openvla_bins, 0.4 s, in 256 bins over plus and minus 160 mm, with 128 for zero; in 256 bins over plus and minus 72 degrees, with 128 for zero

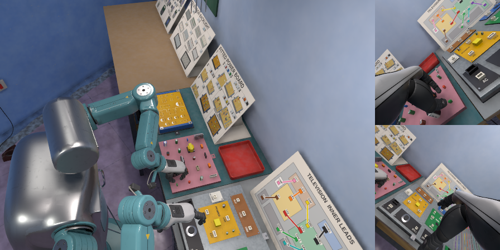R -22 287 799, -3 65 76, 96 -19 20, 96, tips 15 -12 123, 21 106 124, 4 106 125. L -41 220 1120, 4 63 78, -94 28 -18, 8, tips 15 -30 124, 15 -63 125, 6 -44 74. Base. Camera 1916, 3 -65 -76

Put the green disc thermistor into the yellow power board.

128 128 128 128 128 128 255 128 128 128 128 128 128 128 128 128 127 143 145 128 128 128 22 128 128 128 128 128 128 128 128 128 128 128 128
